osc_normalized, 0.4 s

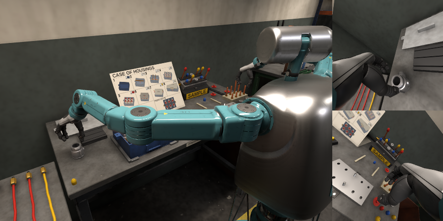R 475 -301 1032, -1 0 -100, 100 0 -1, 45, tips 15 16 124, 21 77 126, 4 76 125. L 587 652 957, 0 0 -100, -70 -71 0, 58, tips 15 -10 124, 21 -83 126, 4 -83 125. Base. Camera -224 725 1463, 73 -49 -47, -56 -83 0

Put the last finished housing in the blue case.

[0.000, 0.000, 0.000, 0.000, 0.000, 0.000, 0.06, 0.000, 0.000, 0.000, 0.000, 0.000, 0.000, 0.000, 0.000, 0.000, -0.003, -0.003, -0.152, 0.008, -0.012, 0.014, -0.19, 0.000, -0.016, 0.000, 0.000, 0.007, -0.003, 0.000, 0.007, 0.000, 0.000, 0.000, 0.000]
